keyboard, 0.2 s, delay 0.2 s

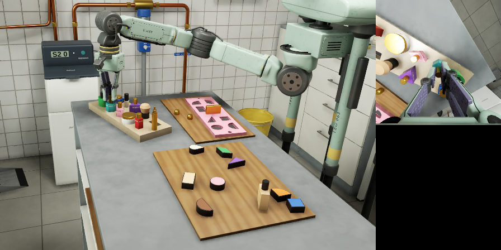R -242 464 1248, 0 100 0, -95 0 33, 11. Base. Camera 545, 2 41 91, 100 -5 0

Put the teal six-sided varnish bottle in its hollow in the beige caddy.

> f3 s1 x11
